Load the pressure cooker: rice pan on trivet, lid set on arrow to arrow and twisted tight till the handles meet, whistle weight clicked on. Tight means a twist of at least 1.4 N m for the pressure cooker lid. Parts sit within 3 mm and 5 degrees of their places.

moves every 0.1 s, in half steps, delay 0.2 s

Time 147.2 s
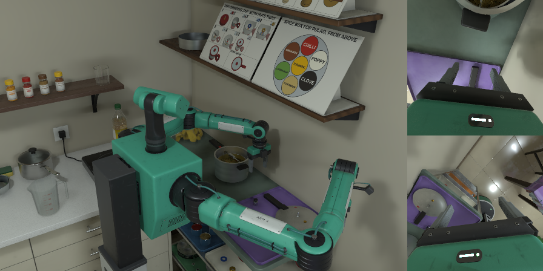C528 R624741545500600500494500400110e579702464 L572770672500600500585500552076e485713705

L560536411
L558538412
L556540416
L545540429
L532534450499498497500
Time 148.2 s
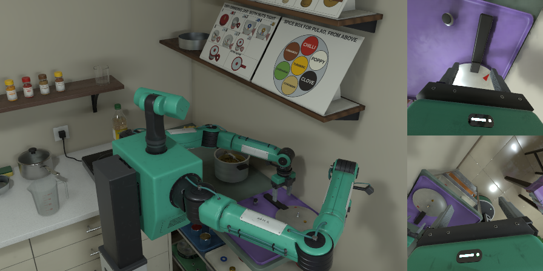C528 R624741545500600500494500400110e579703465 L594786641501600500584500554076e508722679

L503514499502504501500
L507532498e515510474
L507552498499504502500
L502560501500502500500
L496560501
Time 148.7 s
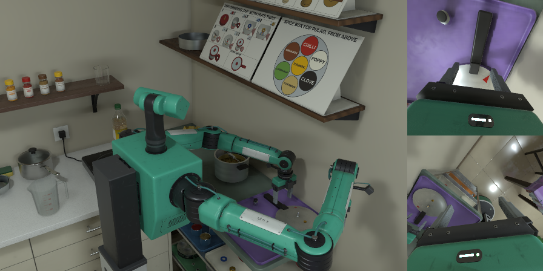C528 R624741545500600500494500400110e579702464 L595792641500600500585500552076e509724676

L497542501
L496522501
L496506499
hold
hold
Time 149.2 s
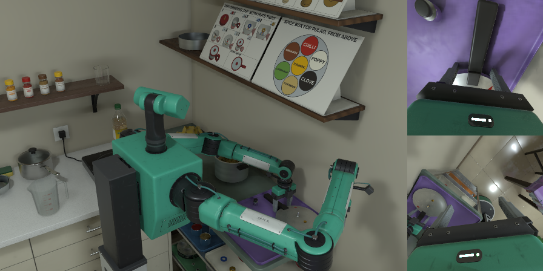C528 R624741545500600500494500400110e579702464 L595802641500600501586500552076e509730674

R496498501500500500475 L497498501500500500460
L497498501500500500460
L497498501500500500460
L496498499500500500460
hold
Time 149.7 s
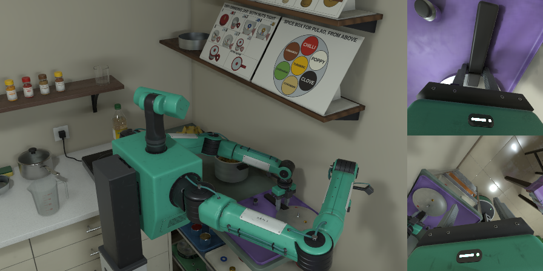C528 R624741545500600500494500400085e579702464 L595802641500600501586500552032e509730674

hold
R497496503 L498494499
R490498516500502500500 L496478499
R480502535500504500500 L495456502
R465504564500508500500 L490424511e494462523
R454504590501514498500 L479398525499498497500e486448542
R448506603501520498500 L463390540499492497500e474448557
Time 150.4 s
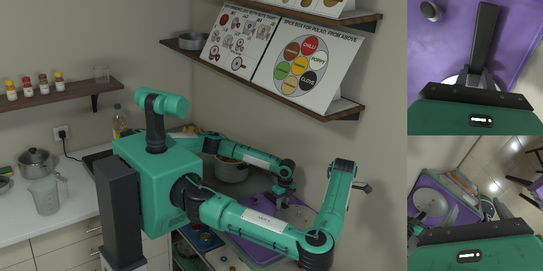C528 R622742550500600500491500400085e582702469 L595797641499600501586500552032e509726676

R447506605500522500500 L449400550496488499500e460454567
R448506603500522500500 L439416562496486499500e450462572
R450506603500522500500 L434424568498486499500e442468571
R449506601500522500500 L428436575500484500500e439472568
R449504601502522501500 L427444579498484499500e431478567
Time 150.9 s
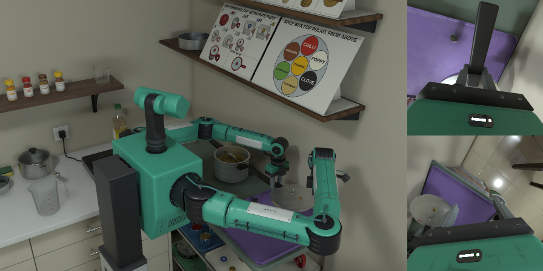C528 R609744577500600500473500404085e592701488 L584773653500600501581499559032e497714694

R448504603503522499500 L424452582498484499500e425480565
R450504603501522498500 L423456584498486499500e425482559
R450504603500522500500e517492605 L423464584498486499500e422486554
R450504603500522500500e511492609 L422468585498484499500
R448504603503522499500e505494609 L422472587498484499500
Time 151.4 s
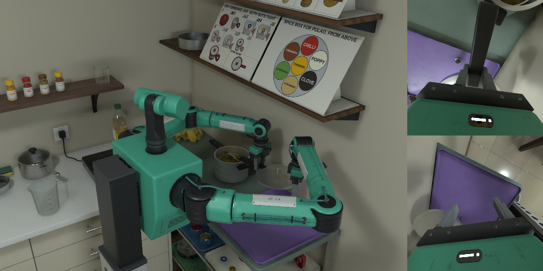C528 R597746603500600500454500411085e599701513 L565762674500600501573500569032e477709711

R449508601503522499500 L420478587500486500500
R451506601500522500500 L422480587500486500500
R451508600500522500500 L422484585498484499500
R449508601503522499500 L422490585498484499500
R449508599503522499500 L423494584500484500500e415500520
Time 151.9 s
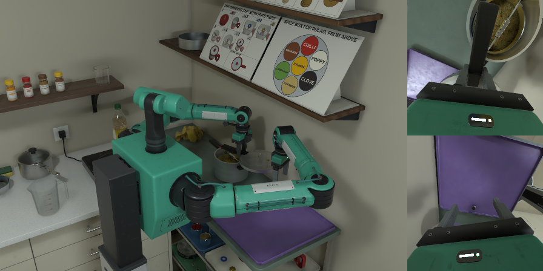C528 R584747631500600499437499422085e598700542 L545756697500600501563500578032e453708721

R451510600502522501500 L423498584501484498500e416494516
R451512600500522500500 L423502584499484497500
R452516598501522498500 L424512582498486499500
R454516598503522499500 L431514578500486500500
R455522595503522499500 L446518558500488500500
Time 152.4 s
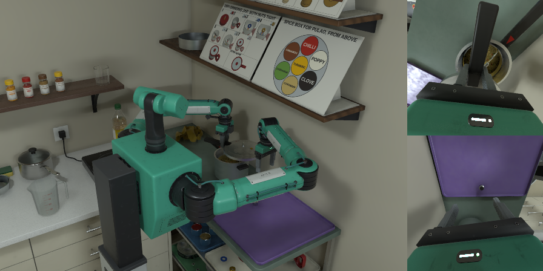C528 R571751658499600499423499437085e589701569 L525757720500600500551500586032e430708725

R457526589503522499500 L465514535501492498500
R467524567503516499500 L485506514
R479518542503510499500
R492508516
R499500502502502501500
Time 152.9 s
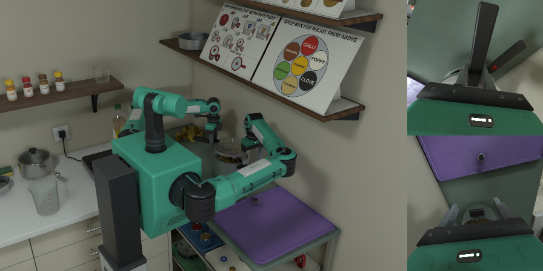C528 R560757681500600500413500451085e576704589 L515762732500600500544500590032e422710725

hold
hold
hold
hold
R500498494 L500494494499500497500
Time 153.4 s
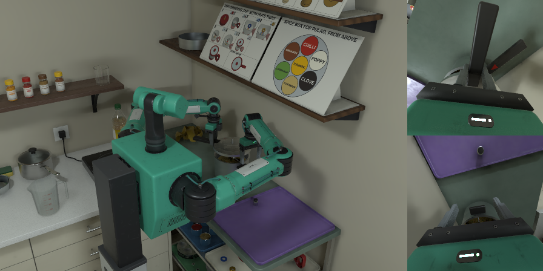C528 R560758682500600500412500453085e576704589 L515762731500600500545500590032e422710725

R501498492
hold
L501494496
hold
L499494496
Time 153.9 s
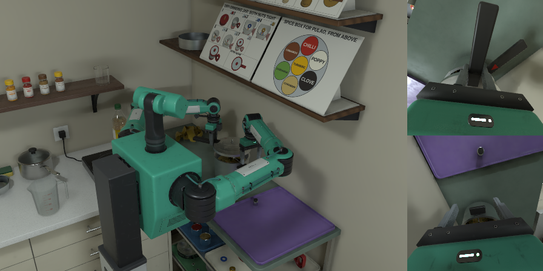C528 R560758682500600501412500453085e576704589 L515762731500600500545500590032e422710725

R498502499 L499498496
R496514507 L498506493500498500500
R489532520 L499516491
R479556537 L500526494e506504500
R474570546499498497500 L499528496501500498500
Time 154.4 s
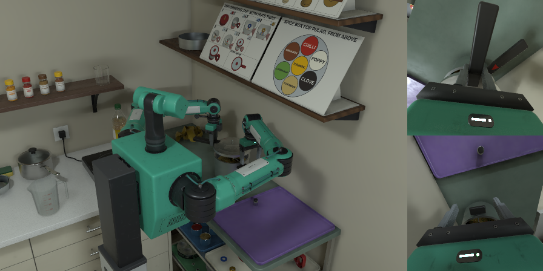C528 R559760683500600501412500453085e574706591 L515764731500600500544500590032e422711725

R478568541 L499522497
R484558528 L499514496
R489544515
R493530508 L502496494
hold
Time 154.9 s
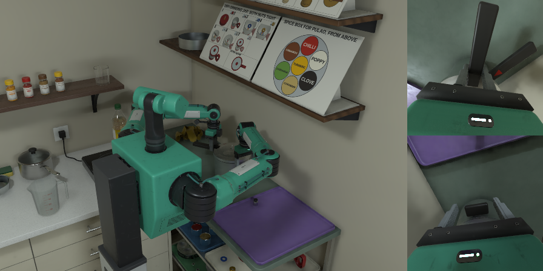C528 R554777694500600499412500452085e563715601 L515771731500600500544500590032e422712725

R498502499
hold
hold
hold
L499500496
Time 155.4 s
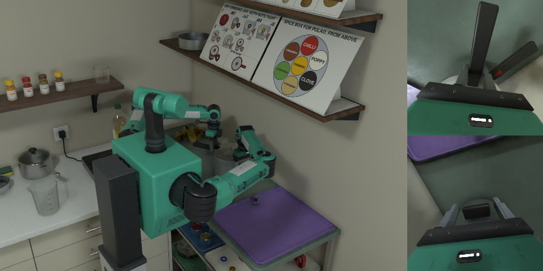C528 R554780695501600500412500452085e562716602 L515771730500600500544500590032e422712725

L499504497
L499506497
L499506497
L499506496
L499504496
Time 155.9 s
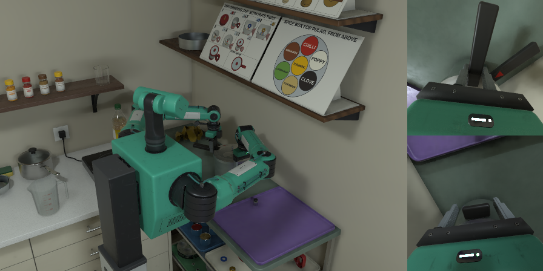C528 R554780695501600500412501452085e562716602 L515773731500600500544500590032e422713725

L499502497
hold
hold
R499498497500500500460
R499498497500500500460
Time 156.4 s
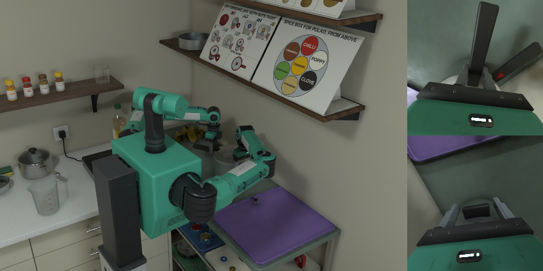C528 R554780695501600500412501452085e562716602 L515774731500600500544500590032e422713725

R499498496500500500460
R501498496500500500490
R501498496500500500490
R501498496500500500490 L501502498501502498500
L502502501501504498500
L504502506501510498500
L507502511501516498500
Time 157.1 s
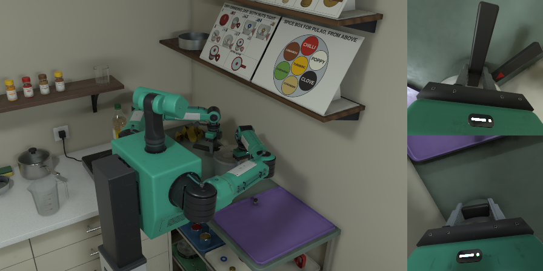C528 R554780695501600500412500452060e562716602 L515774731500600500544500590032e422713725

L511502517501524498500
L516502520501530498500
L520502522501534498500
L522502522501536498500
L525502521501536498500
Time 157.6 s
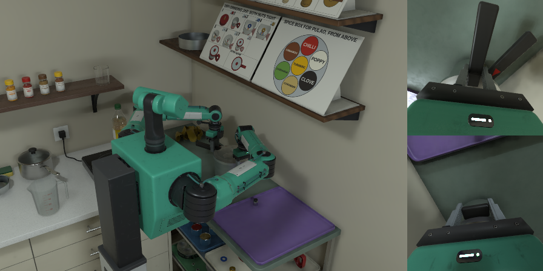C528 R554780695501600500412500452060e562716602 L518774735500600500561500579032e426714725

L526502522501538498500
L530502519503538499500e539498498
L528502516503536499500e539494498
L527502513503532499500
L524502510503528499500
